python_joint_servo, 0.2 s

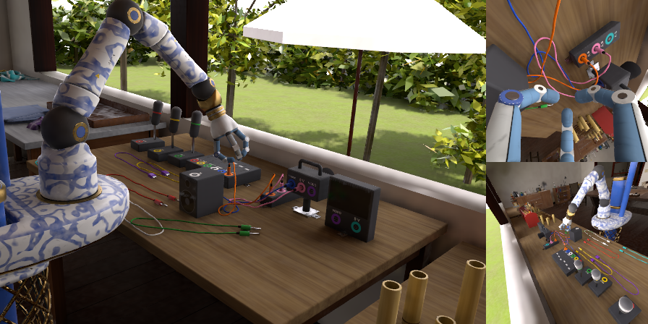R joints -17 33 -18 104 -31 35 88, 579 -84 920, 24 -44 -86, 43 -75 50, 27, tips 0 -21 132, 19 11 133, -18 11 133. Torso joints 515. Base. Camera -428 -1117 1376, 67 68 -31, 72 -69 5
arm.servo_j([-0.305, 0.575, -0.316, 1.812, -0.547, 0.614, 1.541])
arm.gripper.move(0.027)
arm.move_thumb(0.000, -0.021, 0.132)
arm.move_index(0.019, 0.011, 0.133)
arm.move_middle(-0.018, 0.011, 0.133)
torso.move(0.515)
base.move(0.000, 0.000, 0.000)

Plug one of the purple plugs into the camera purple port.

arm.servo_j([-0.307, 0.574, -0.317, 1.814, -0.549, 0.614, 1.544])
arm.move_middle(-0.019, 0.011, 0.133)
base.move(0.000, 0.041, 0.000)
